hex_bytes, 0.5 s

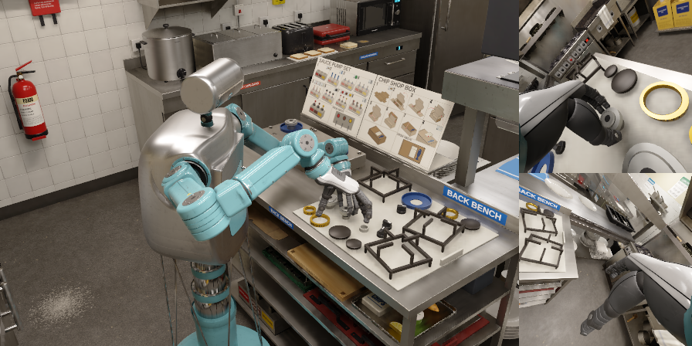R 174 687 1048, 0 100 0, 98 0 -21, 96, tips 15 -12 123, 21 106 124, 4 106 125. L 259 958 1497, 0 100 0, -38 0 93, 48, tips 15 -15 125, 21 -78 126, 4 -77 125. Base. Camera 1006, -2 47 88, 100 5 0

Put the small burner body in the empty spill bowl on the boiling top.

8008008008008008000008008008008008008008008008007FE7FE814800800800BAD8187077C57F68917DE7FF82F7EB800800800
